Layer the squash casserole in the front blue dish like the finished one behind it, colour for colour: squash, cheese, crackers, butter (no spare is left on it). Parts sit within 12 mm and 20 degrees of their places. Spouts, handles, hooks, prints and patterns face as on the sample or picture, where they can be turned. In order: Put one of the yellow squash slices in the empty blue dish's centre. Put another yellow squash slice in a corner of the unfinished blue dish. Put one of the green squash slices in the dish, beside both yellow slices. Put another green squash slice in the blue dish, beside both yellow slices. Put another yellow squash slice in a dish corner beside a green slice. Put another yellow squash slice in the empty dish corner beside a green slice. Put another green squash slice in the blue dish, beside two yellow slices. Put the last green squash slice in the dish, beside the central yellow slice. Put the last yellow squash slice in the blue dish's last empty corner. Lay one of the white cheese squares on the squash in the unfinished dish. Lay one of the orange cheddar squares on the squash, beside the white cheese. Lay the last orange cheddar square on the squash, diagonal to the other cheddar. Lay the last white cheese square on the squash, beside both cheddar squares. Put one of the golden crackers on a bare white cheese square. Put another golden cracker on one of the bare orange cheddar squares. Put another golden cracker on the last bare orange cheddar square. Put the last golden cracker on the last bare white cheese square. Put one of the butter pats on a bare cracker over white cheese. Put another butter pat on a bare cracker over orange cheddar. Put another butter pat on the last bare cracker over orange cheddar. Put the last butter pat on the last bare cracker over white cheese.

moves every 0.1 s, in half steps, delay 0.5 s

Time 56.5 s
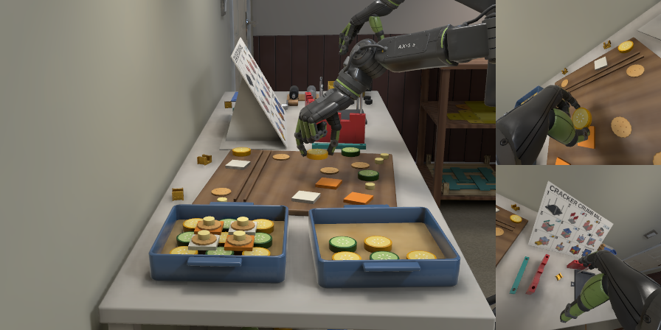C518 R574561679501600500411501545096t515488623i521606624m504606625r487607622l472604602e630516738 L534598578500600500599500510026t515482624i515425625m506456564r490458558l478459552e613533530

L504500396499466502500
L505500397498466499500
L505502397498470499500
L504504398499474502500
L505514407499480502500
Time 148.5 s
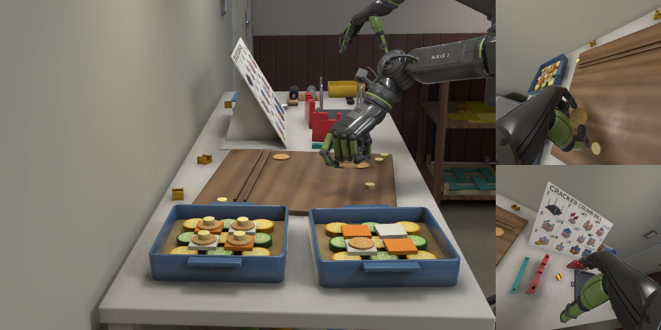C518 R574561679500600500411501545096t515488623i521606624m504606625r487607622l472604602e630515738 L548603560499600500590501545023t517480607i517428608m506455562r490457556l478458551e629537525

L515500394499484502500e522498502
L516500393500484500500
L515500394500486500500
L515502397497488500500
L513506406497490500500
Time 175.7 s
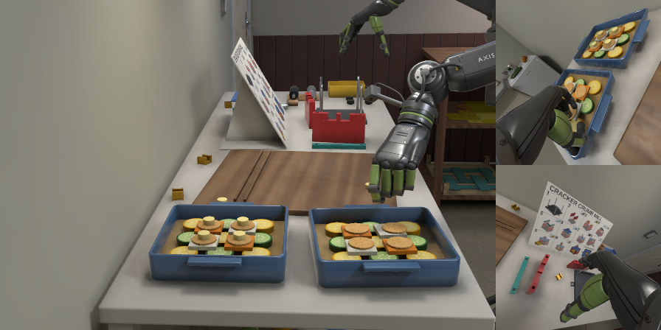C518 R574561679500600500411501545096t515488623i521606624m504606625r487607622l472604602e630515738 L559603517499600499565501576017t517476607i517431608m506456574r490460566l479461560e648530526

L503500551502538501500t500497500i500502500m500500499r500500499l500500499
L503500548502536501500t500499501i499498501m500500501r500500501l500500501
L503500548500536500500
L501500550500538500500
L503502551500538500500i500499500
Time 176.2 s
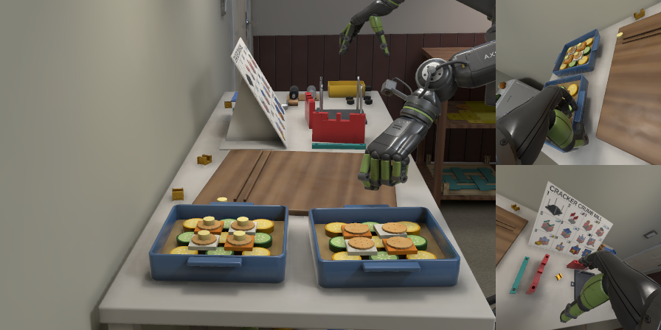C518 R574561679500600500411501545096t515488623i521606624m504606625r487607622l472604602e630515738 L560603529500600499585501552013t517474606i518435607m506456573r490460565l478461559e651528526

L503502551500536500500
L501502550502538501500
L501502550502538501500
L503504548500536500500e487496500
L504506549500534500500
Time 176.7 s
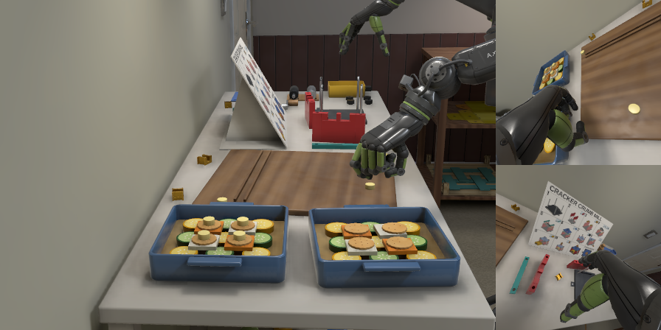C518 R574561679500600500411501545096t515488623i521606624m504606625r487607622l472604602e630515738 L560603543499600499598501519013t517473607i517433608m506456574r490460566l478461560e652526527

L503508548500532500500
L503514548501526498500
L502518545501518498500
L504520531500510500500
L502518517
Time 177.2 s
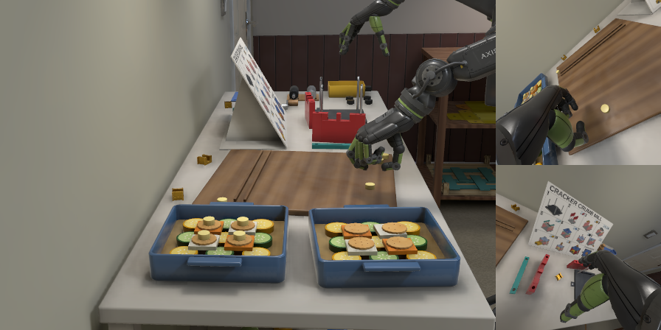C518 R574561679500600500411501545096t515488623i521606624m504606625r487607622l472604602e630515738 L560603557499600500598501480013t517473607i517433608m506456574r490460566l478461560e648523528

L501512508500502500500
hold
hold
hold
hold
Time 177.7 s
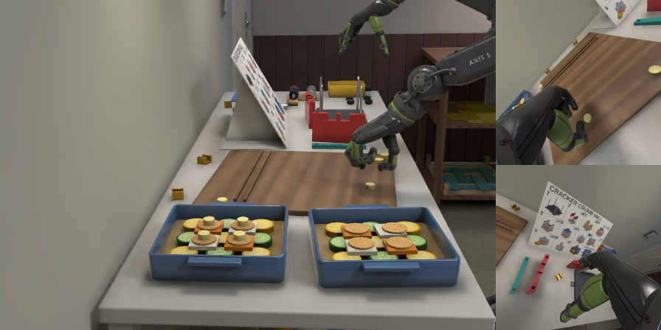C518 R574561679500600500411501545096t515488623i521606624m504606625r487607622l472604602e630515738 L561607566500600500594500466013t517473607i517433608m506456574r490460566l478461560e643525527

hold
hold
L500502500
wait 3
L502512501
L500526500
L500534500
L502538501t500495500i500505500
L500530503
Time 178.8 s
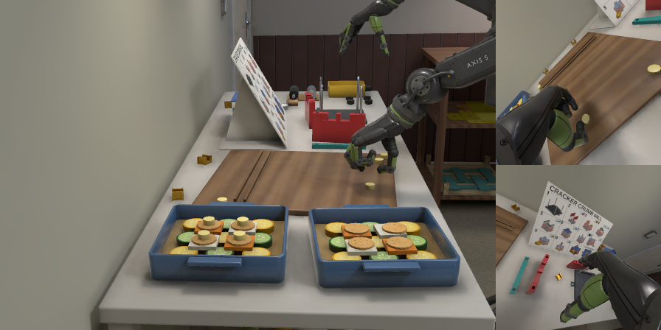C518 R574561679500600500411501545096t515488623i521606624m504606625r487607622l472604602e630515738 L560608567500600500594500465013t517473607i517433608m506456574r490460566l478461560e642525527

L500518503i500505500
L502508501t500499500i500504500
Lt500501499i500502499m500500499r500500499l500500499
Lt500500499m500500497r500500497l501500497
Lt501498499i501503499
